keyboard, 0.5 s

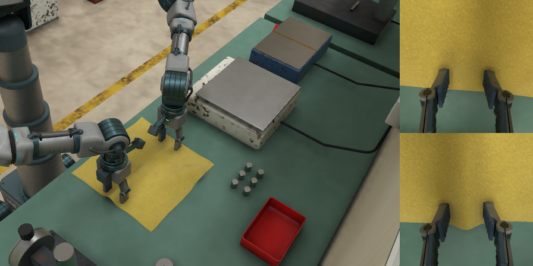R -122 925 645, 0 100 0, 83 0 -55, 45. L 13 925 845, 0 100 -1, -84 0 54, 46. Base. Camera 941, 8 72 69, 99 -11 0

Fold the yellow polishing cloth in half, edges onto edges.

R> a1 s1 x6 L> r1 w1 x7
